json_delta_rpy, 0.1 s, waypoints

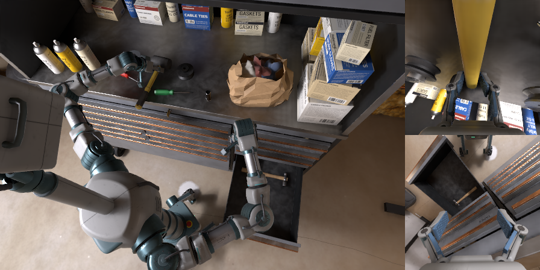R 519 -56 1110, 0 0 -100, 0 100 0, 96. L 479 547 1162, 57 12 -81, -47 86 -21, 37. Base. Camera 201 -315 2127, 21 38 -90, 78 -62 -8

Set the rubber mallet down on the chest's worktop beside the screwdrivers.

{"right": {"position": {"x": 0.0, "y": 0.4, "z": 0.2}, "rotation": {"roll": -0.1, "pitch": 0.1, "yaw": 0.0}}, "left": {"position": {"x": -0.6, "y": 0.6, "z": -3.1}, "rotation": {"roll": -4.4, "pitch": 9.1, "yaw": -1.6}}, "base": {"forward": -0.2, "left": 0.0, "turn_left": 0.0}}
